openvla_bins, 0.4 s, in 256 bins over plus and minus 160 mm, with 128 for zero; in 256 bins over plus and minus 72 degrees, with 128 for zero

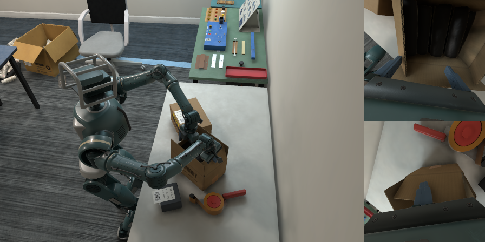R 173 203 1558, 29 52 80, -66 71 -22, 0. L 30 134 1612, -10 73 67, 58 59 -56, 110. Base. Camera 1496, -4 -68 -73

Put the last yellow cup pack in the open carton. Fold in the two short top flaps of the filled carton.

125 128 132 132 125 130 2 159 111 145 136 126 111 255 128 128 128
